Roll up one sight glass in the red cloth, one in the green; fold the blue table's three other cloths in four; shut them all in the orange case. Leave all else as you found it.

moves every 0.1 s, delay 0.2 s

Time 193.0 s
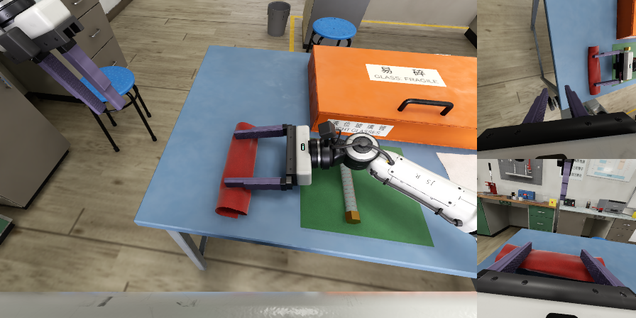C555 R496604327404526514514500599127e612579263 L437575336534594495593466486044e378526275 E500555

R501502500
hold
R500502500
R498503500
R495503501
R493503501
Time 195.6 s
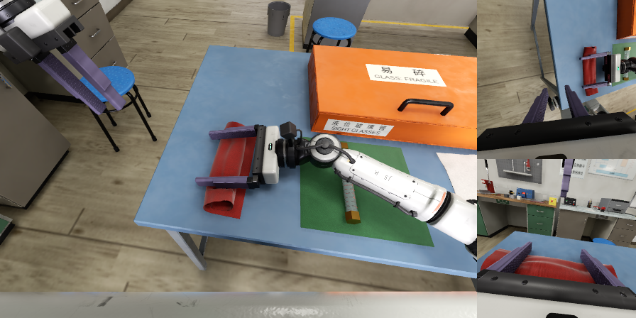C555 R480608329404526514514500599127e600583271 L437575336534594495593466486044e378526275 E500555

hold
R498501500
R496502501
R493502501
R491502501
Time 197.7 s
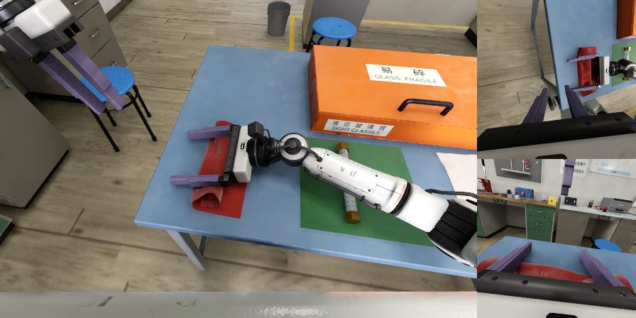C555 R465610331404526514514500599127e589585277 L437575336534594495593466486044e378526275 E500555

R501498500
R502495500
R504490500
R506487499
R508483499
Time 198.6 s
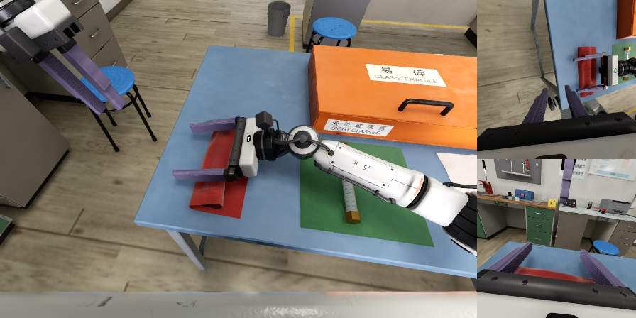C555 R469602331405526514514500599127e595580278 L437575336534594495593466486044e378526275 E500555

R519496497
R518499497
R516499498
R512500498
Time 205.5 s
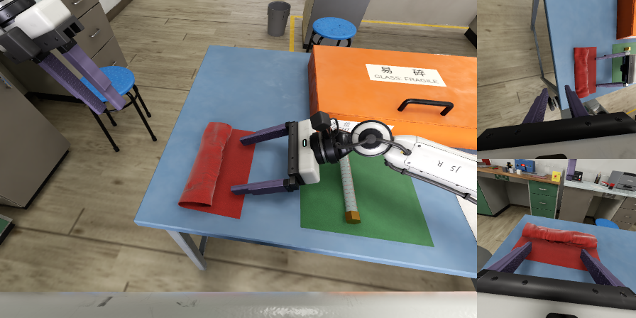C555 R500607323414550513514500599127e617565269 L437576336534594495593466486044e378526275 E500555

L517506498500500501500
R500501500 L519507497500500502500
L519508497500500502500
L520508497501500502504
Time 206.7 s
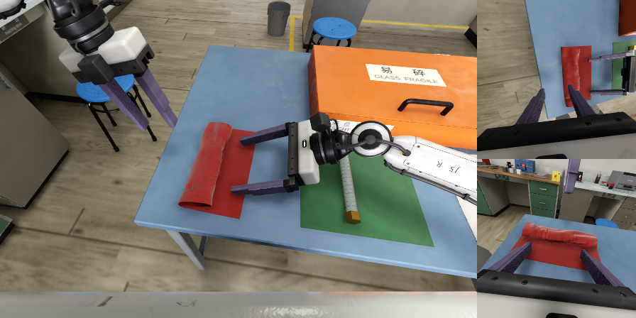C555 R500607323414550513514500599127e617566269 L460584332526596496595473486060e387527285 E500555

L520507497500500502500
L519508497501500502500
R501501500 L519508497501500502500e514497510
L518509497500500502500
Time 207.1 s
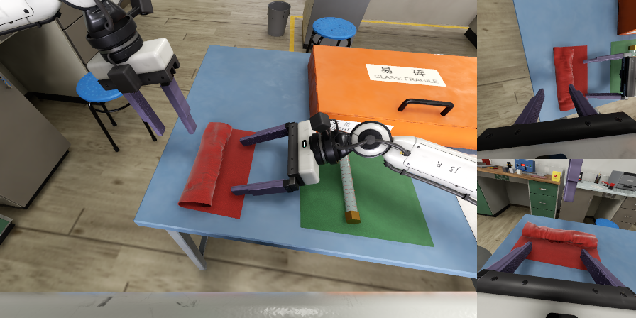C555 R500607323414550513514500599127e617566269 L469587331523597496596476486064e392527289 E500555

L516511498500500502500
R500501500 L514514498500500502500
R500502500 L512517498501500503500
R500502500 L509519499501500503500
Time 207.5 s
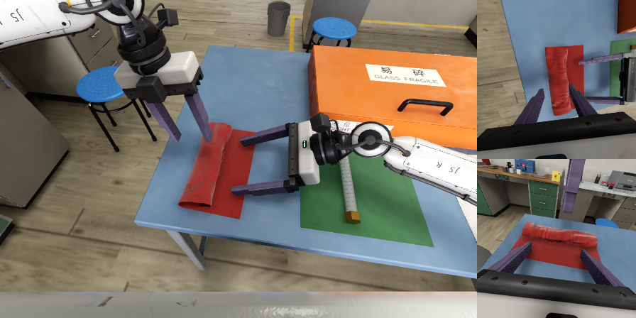C555 R500608323414550513514500599127e617566269 L476592330520598497597480486064e398527294 E500555

R499502500 L508519499500500503500
R499502500 L507518499
R500502500 L505517499501500502500
R500502500 L504516499
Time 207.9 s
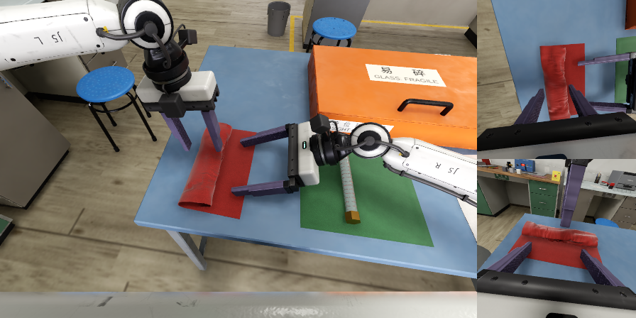C555 R500608323414550513514500599127e617566269 L481599329515599497598484486064e404529297 E500555

R500502500 L503514500
L502513500
R500501500 L501511500
R500501500 L501509500
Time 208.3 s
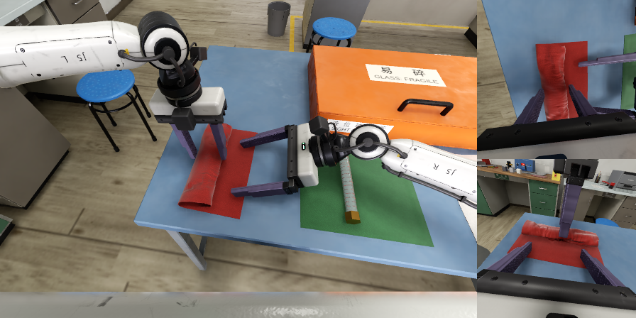C555 R500609323414550513514500599127e617567269 L483607329514599498598486485064e406532298 E500555

R500501500 L501507500
L501504500
L501502500
hold
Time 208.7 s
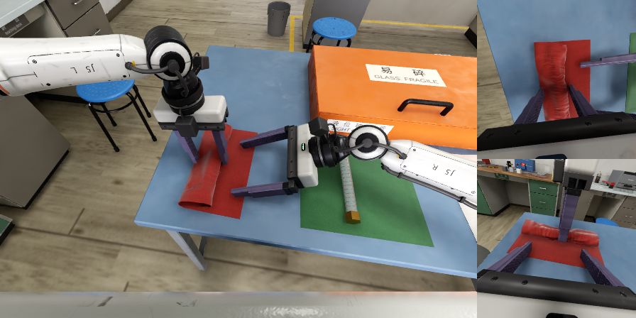C555 R500610323414550513514500599127e617567269 L483611329514599498598486485064e407534298 E500555

hold
hold
R500501500
R500502500
R500502500
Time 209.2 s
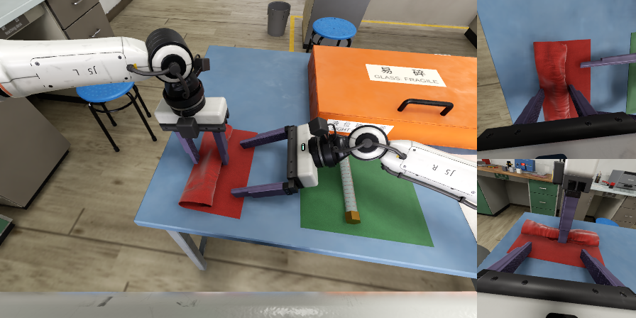C555 R500610323414550513514500599127e617567269 L484611329514599498598486485064e407535298 E500555

R500503500
hold
hold
L499500500500500500495
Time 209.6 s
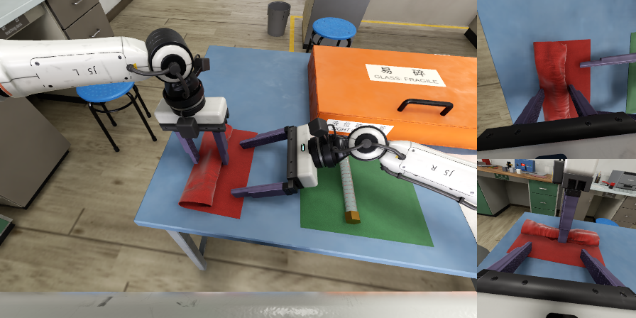C555 R500610323414549513514500599127e616567269 L484611329514599498598486485064e407535299 E500555

R501504500 L499501500
hold
R500503500
L500501500500499500495
hold
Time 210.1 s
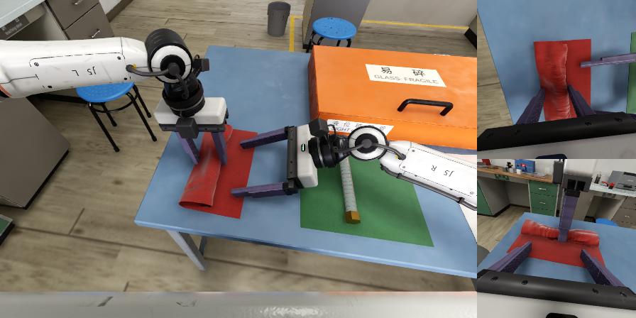C555 R500610323414549513514500599127e616567269 L483611329514599498598486485059e407535298 E500555

L500500500500500500495
hold
L500500500500500500495
hold
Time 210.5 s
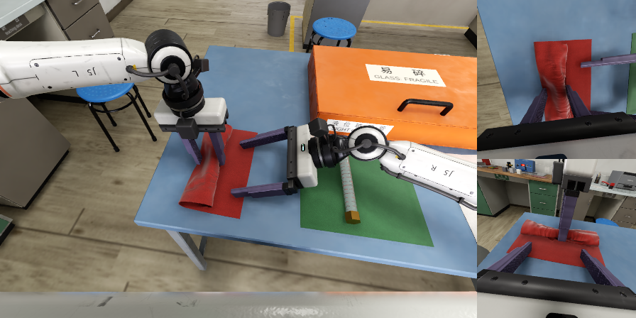C555 R500610323414549513514500599127e616567269 L483612329514599498598486486049e407535298 E500555

L500500501500500500495
hold
L500500500499500500495
hold
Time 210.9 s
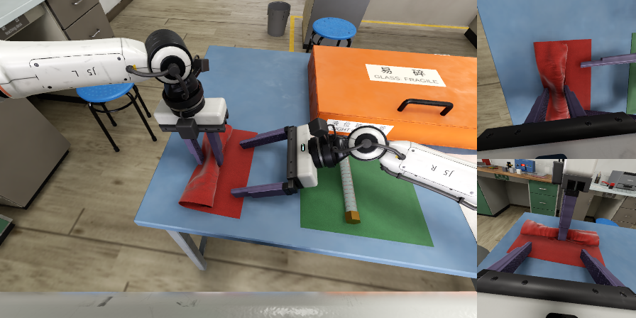C555 R500610323414549513514500599127e616567269 L483611329514599498598486486039e407535298 E500555

L500501500500500500500
hold
hold
L500500500500500500494
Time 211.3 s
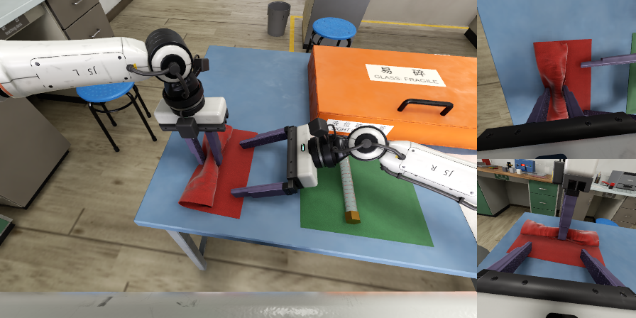C555 R500610323414549513514500599127e616567269 L483612329514599498598486486034e407535298 E500555

hold
L500500501500500500494
hold
L500500500500500500494
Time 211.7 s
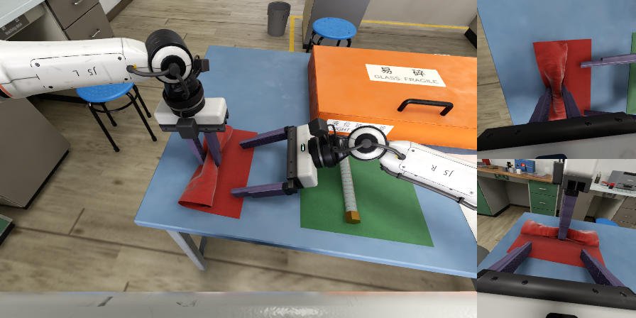C555 R500610323414549513514500599127e616567269 L483612329514599498598486486028e407535298 E500555

hold
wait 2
L499499501500500501500
L499498501500500503500
L499496501501500506500
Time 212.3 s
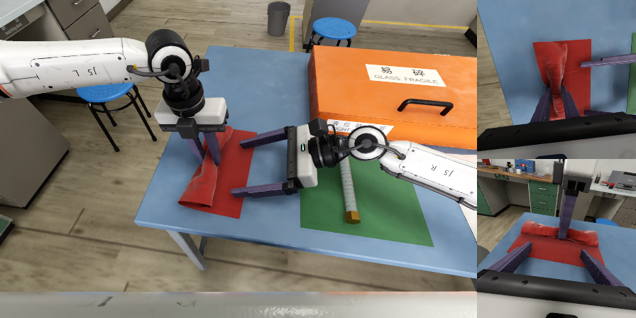C555 R500610323414549513514500599127e616567269 L483612329514599498598486486025e407535298 E500555

L497494501501500508500
L496494501502501510500
L495495501502501511500
L495496500502500511500
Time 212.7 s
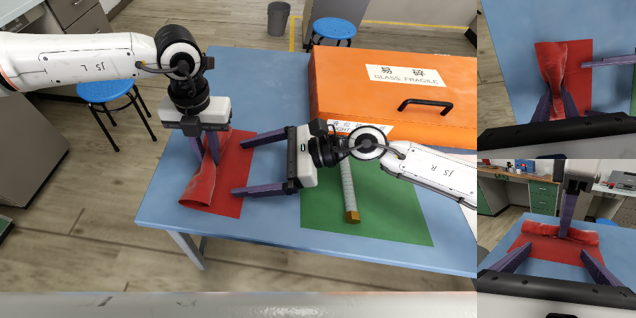C555 R500610323414549513514500599127e616567269 L483610329506600499599494486025e411533300 E500555

L495497501501500512500
L494499501501500512500
L494499501502500512500
L494499501502500512500
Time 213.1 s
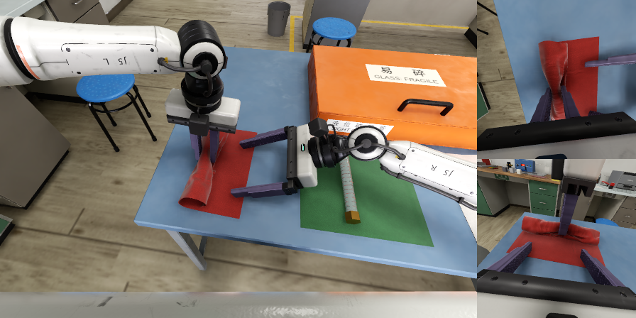C555 R500610323414549513514500599127e616567269 L480608329489599502598512485025e419529303 E500555

L495498501502500512500
L495499501502500512500
L494498501502500512500
L494498501502500512500
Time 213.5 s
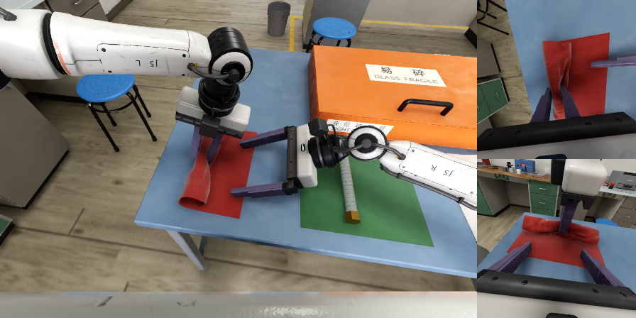C555 R500610323414549513514500599127e616567269 L478608330469595505594532486025e430527305 E500555

L496498501502500510500
L497499500501500507500
L498499500501500505500
hold
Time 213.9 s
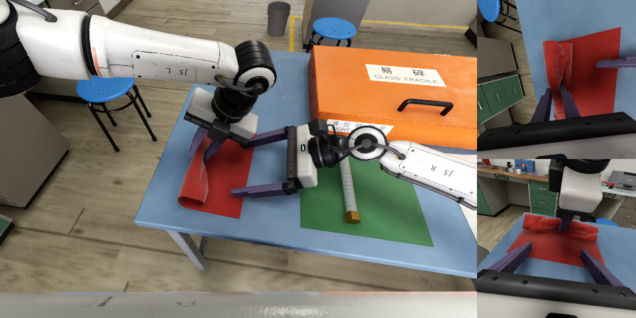C555 R500610323414549513514500599127e616567269 L476607330455589507588546487025e437527306 E500555

hold
hold
R502502500499500499492 L500499500499500498492
R502500499499500498500 L500498500499500496500
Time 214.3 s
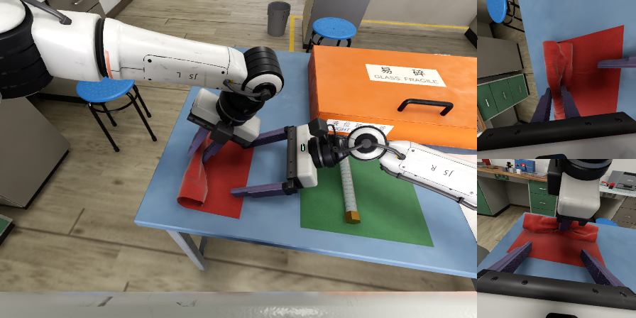C555 R500610323414549513514500599127e616567269 L475607330451587508586550488025e439527306 E500555

R503497499 L500498500499500493500e486494499
R504493499500500498500 L501497500498500489500
R504490498500500497500 L501496500497499486500
R504489498500499497492 L502495500497499484500
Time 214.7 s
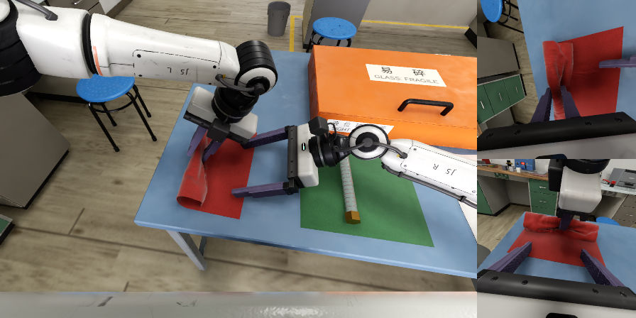C555 R501610323415551512515500599125e617566269 L475607330456590507589544487024e436525305 E500555

R503488498502497496500 L502495499497500484500
R502488498504496495492 L503495499497500484500
R500489498506494495500 L503496500498500485500
R498490498508491494492 L502496500498500485500
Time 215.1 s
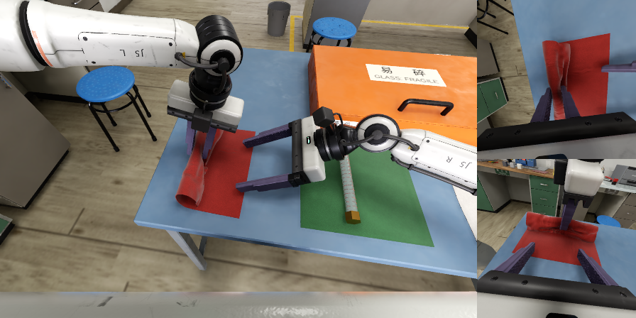C555 R502604322418556511512497599103e618561270 L476604330481598502597520486024e418525302 E500555

R497490498510489493500 L502497499498500485500
R496490498511489493492 L502496500498500486500
R496491498511489493500 L503496500498500486500
R496491498511489493493 L503496499498500486500
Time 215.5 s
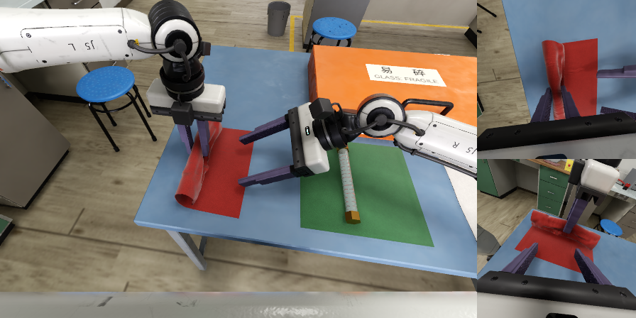C555 R502600321421561508500486599095e617559274 L477603330501600499599499486024e409528299 E500555

R496491498511489492500 L502496499498500486500
R496491498511489492494 L503496500498500485500
R497491498511489493500 L503496500497500485500
R497490498510489493495 L502495499498500486500
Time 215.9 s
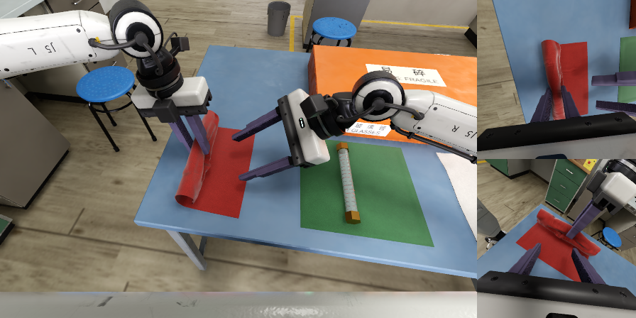C555 R500596321427568507481471594080e614555279 L478602330522598497597478486024e399532294 E500555

R497490499510489493500 L502495499498500486500
R496490499511489493496 L502495500498500486500
R495491499510489493500 L502496501498499487500
R494492499509488492496 L502496500498499487500
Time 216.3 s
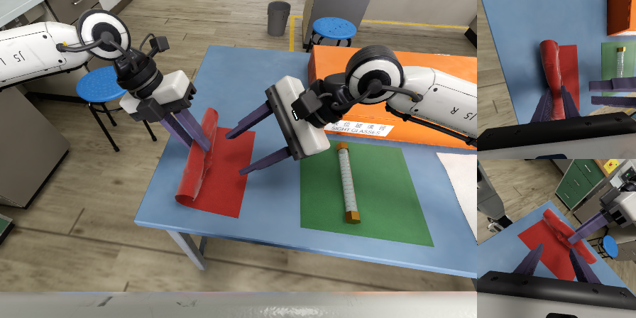C555 R499592320434575507462460583069e611551284 L479600329543590493589457487024e391537288 E500555

R492494500509487492500 L501497499499500488500
R490495501508487493496 L500498500499500490500
R489496501507487493500 L501499500498500491500
R488496501506487492496 L501499500498500491500
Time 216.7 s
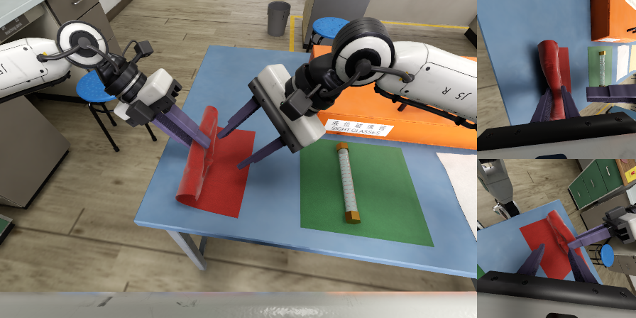C555 R495588320443582507441453566057e603546292 L480598329561579491578439489024e385543282 E500555

R488496501506486492500 L501499499499500491500
R488496501507486492496 L501499499499500491500
R489497501507486492500 L501500500499500491500
R488497501506487492497 L500499501499500491500
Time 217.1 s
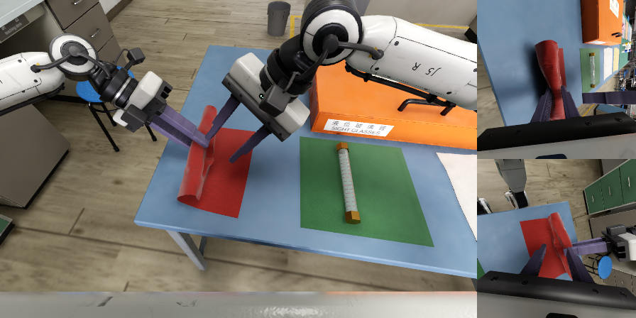C555 R490587320452587504424456547049e593541298 L480598329571570490569428491024e383547279 E500555

R488496502506487493500 L500499500499500491500
R488497502506487493500 L500499500499500491500
R490501501506489494500 L500499500499500493500
R490505501505492496500 L500499500499500495500
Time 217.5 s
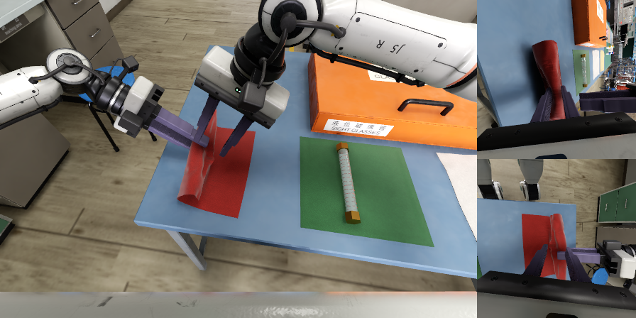C555 R486585321460592503413461529046e584538302 L481597329579561488560420492024e383550277 E500555

R492508502503495497500 L500499500499500497500
R494510501501497498500 L500500499500500498500
R496509500 L500500500500500499500
R498506500
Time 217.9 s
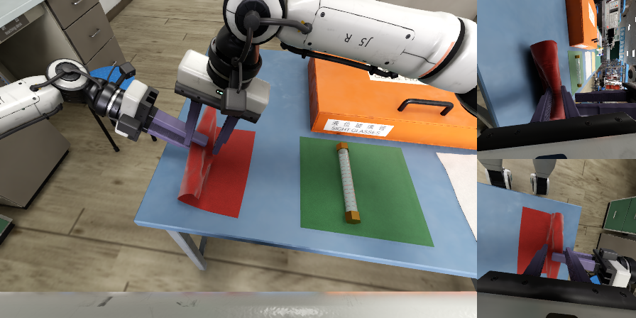C555 R481588322467594505407467514046e576536304 L481597329584553488553415493024e382553276 E500555

R499503500
hold
hold
R500500500
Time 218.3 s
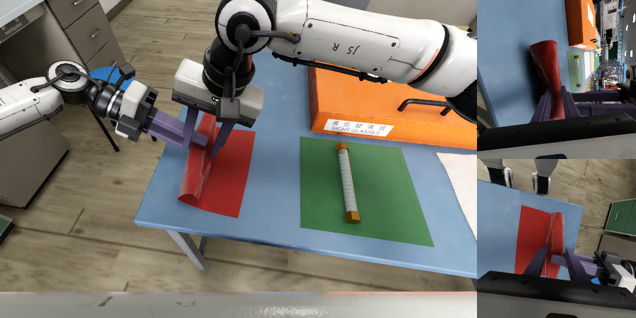C555 R480590322467594504407467513046e575537304 L481597329584553488552415493024e382553276 E500555

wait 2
R499502500
R499503500500500500497
R498506501
R496509501500500501500
R495511500
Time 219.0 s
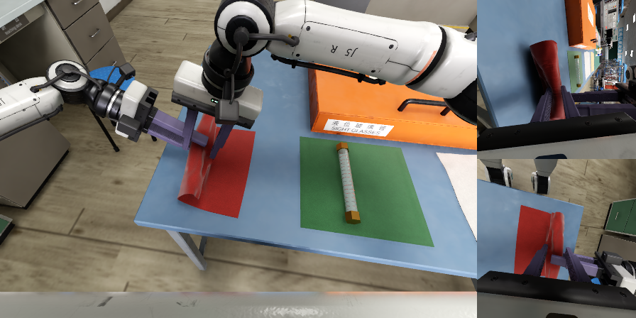C555 R480591322467594505407467513046e575537304 L481597329584553488552415493024e382553276 E500555

R495511500
R495510501
R496510501
R497507501
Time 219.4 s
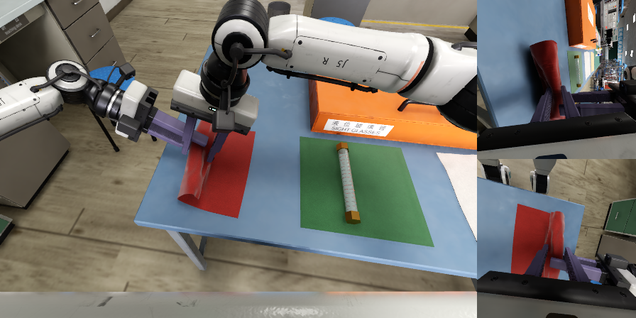C555 R478595322466594504407466513043e574540304 L481597329584553488552415493024e382553276 E500555

R498504500
R499502500
R500501500
hold
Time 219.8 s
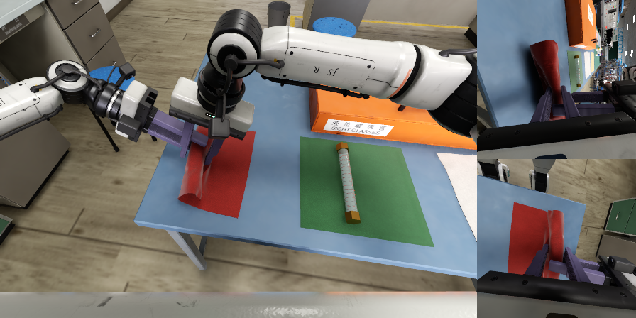C555 R477598322466594504407466514043e573541304 L481597329584553488552415493024e382553276 E500555

hold
R500500500500500501492
hold
hold
hold
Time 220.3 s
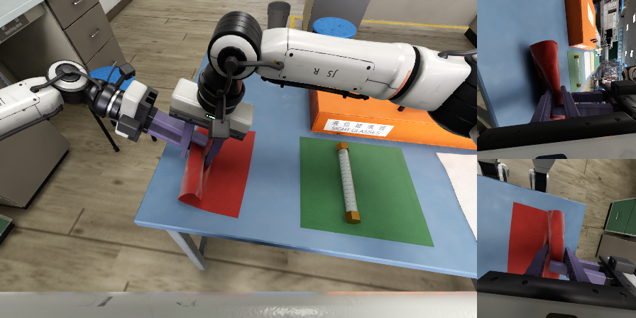C555 R477598322466594504407466513043e573542304 L481597329584553488552415493024e382553276 E500555

hold
R500500500501500500492
hold
R499499500500500500492
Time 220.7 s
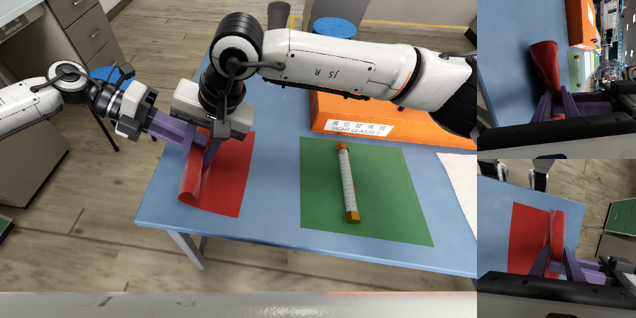C555 R477598322466594504407465513035e573542304 L481597329584553488552415493024e382553276 E500555

L501500499
hold
hold
R499499500500500500492
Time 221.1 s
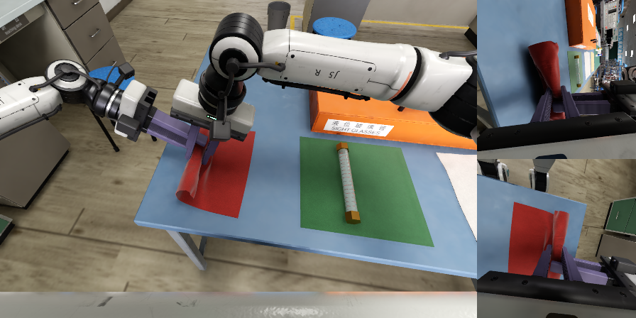C555 R477599322466594505407466514025e573542304 L480597330584553488553415493024e382553276 E500555

hold
hold
hold
L502500499500500500520
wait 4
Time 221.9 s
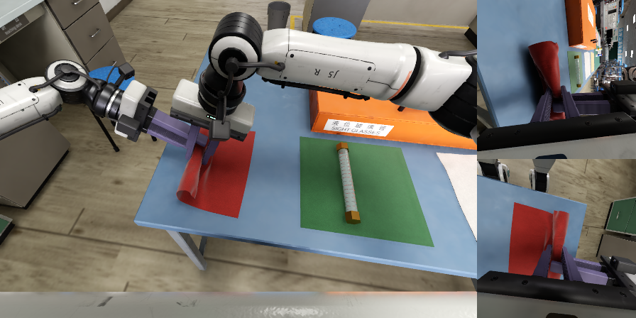C555 R477599322467594505407466514025e573541304 L480597329584553488553415493024e382553276 E500555

hold
hold
hold
hold
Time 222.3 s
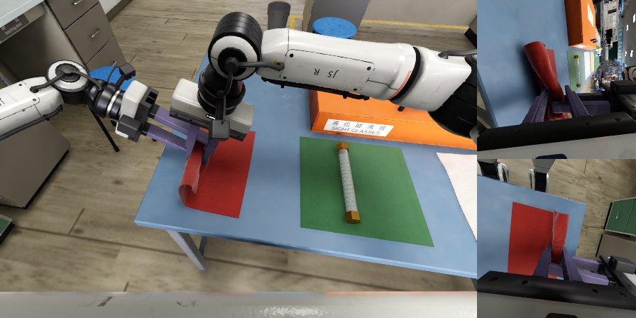C555 R477599322466594505407466514024e573541304 L481597329584553488552415493045e382553276 E500555

hold
R500499500501500501500 L498500500
R500499500501500502500 L496498501500500500504
R500500500500500503500 L494496501
R500499500500500504500 L492494501500500500506
R499499500501500505500 L489493501
R499499500502500506500 L488492502
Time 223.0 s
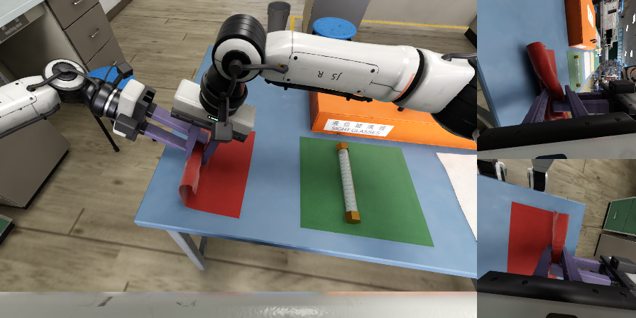C555 R477599322464593505408464514024e575542304 L479596330584553488552415493044e382553275 E500555

R499499500501500507500 L488493502500501500500
R499499500501500508500e516506495 L489494501
R499499500502500510500 L492496501e497494498
R499499500502500511500 L496497501
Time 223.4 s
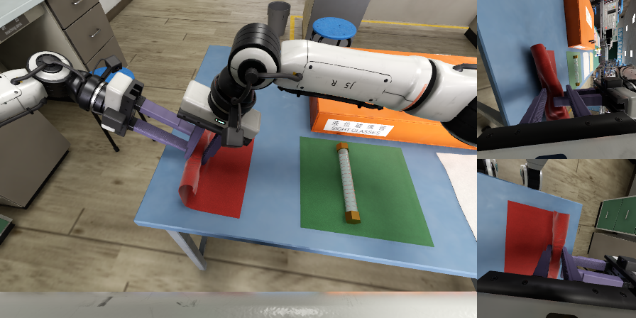C555 R476598322455589507412454513024e581546302 L474593330584553487552415493050e380551274 E500555

R499499500502500512500
R499500500502500513500 L499500500
R499500501502500514500
R498499500502500514500
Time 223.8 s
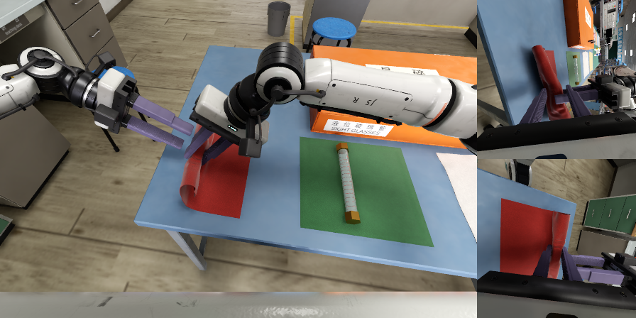C555 R476598322442581509420441512024e588550298 L472592331584553487552415493050e379550274 E500555

R498499500502499514500
R498499500502499514500
R499499500502500514500
R500498500502500514500
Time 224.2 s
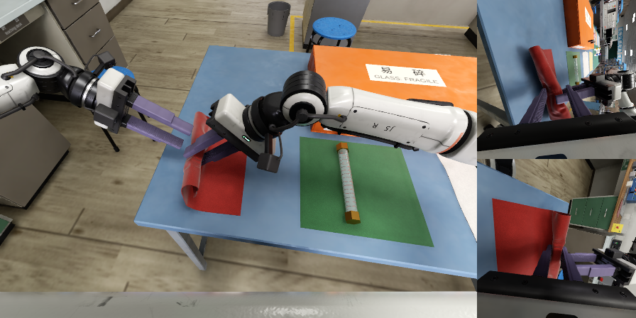C555 R475598322426567511434426509024e596558292 L472592331584553487552415493050e379550274 E500555

R500498500502500514500
R499498500502500514500
R499498500502500514500
R500498500502500514500
